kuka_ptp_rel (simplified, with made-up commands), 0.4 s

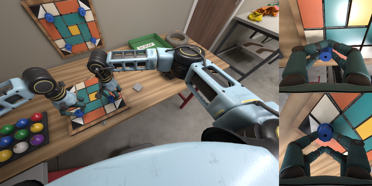R joints 83 6 -90 85 -97 88 -162, 433 56 68, 0 0 -100, 50 87 0, 23, tips 19 -20 130, 19 20 130, -19 4 125, -19 -6 125. L joints 78 67 -86 124 82 -87 159, 393 236 67, 0 -1 -100, 20 -98 1, 0, tips 19 8 125, 19 -2 122, -19 -19 130, -19 20 130. Torso joints 695. Base. Head -14 57. Camera 121 -15 531, 52 -13 -84, -25 -97 0

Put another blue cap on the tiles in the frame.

R: PTP_REL {A1 -0.74, A2 -0.43, A3 -0.97, A4 -0.75, A5 -0.58, A6 -1.09, A7 -5.39}
R: GRIP(8.8)
L: PTP_REL {A1 -1.25, A2 -0.17, A3 -0.66, A4 -0.34, A5 -1.74, A6 0.90, A7 3.65}
L: SET_thumb({thumb_x 0.0, thumb_y 16.3, thumb_z 10.5})
L: SET_index({index_x 0.0, index_y -21.2, index_z 17.6})
L: SET_middle({middle_x 0.0, middle_y -16.4, middle_z 16.3})
L: SET_ring({ring_x 0.0, ring_y 16.9, ring_z 15.5})
